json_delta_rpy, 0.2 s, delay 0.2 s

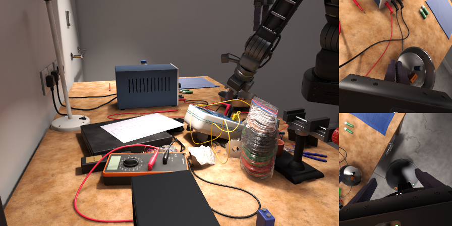R 390 36 296, 0 0 -100, 0 -100 0, 110. L 383 411 40, 46 -35 -82, -15 -94 31, 6. Camera 32 1357 335, 52 -79 -33, -84 -54 0

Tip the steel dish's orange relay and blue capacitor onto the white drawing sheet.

{"left": {"position": {"x": -2.7, "y": 30.4, "z": 29.0}, "rotation": {"roll": 0.7, "pitch": -0.3, "yaw": 4.8}, "grip": 0.00}}
